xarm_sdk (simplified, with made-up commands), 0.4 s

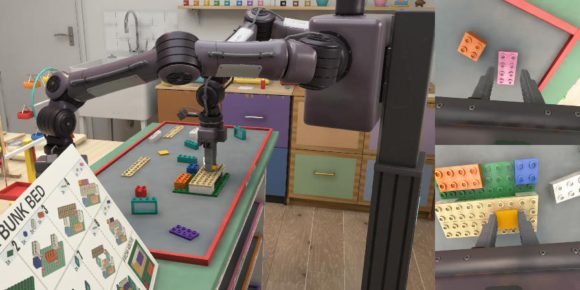R 391 120 55, 1 0 -100, 21 -98 0, 31. L 586 496 48, 0 -1 -100, 87 50 0, 40. Base. Camera -184 1219 530, 43 -85 -32, -89 -45 0
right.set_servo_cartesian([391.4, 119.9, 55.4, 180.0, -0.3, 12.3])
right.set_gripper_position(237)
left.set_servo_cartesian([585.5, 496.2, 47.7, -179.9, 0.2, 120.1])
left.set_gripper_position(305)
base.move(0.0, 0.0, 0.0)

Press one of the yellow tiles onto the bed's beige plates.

right.set_servo_cartesian([391.6, 119.8, 53.6, 180.0, -0.3, 12.3])
right.set_gripper_position(353)
left.set_servo_cartesian([586.0, 496.4, 47.6, -179.8, 0.3, 120.1])
base.move(0.0, 0.1, 0.0)
